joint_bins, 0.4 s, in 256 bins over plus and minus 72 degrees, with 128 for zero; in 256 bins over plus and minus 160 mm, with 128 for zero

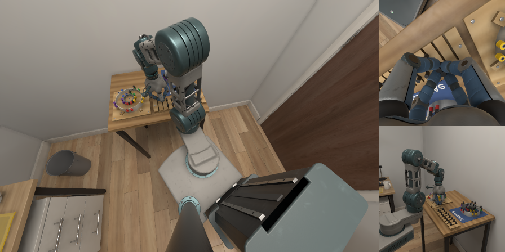R joints 12 -17 -5 132 4 54 13, 482 -27 70, -1 -4 -100, 98 -19 0, 18, tips 0 -18 156, 10 0 157, 0 19 157, -13 0 157. Torso joints 511. Base. Camera -9 125 651, 37 -27 -89, -59 -81 0

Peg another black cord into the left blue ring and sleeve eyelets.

131 114 131 114 132 136 73 4 128 131 126 123 128 122 128 122 123 133 128 121 128 128 128 128
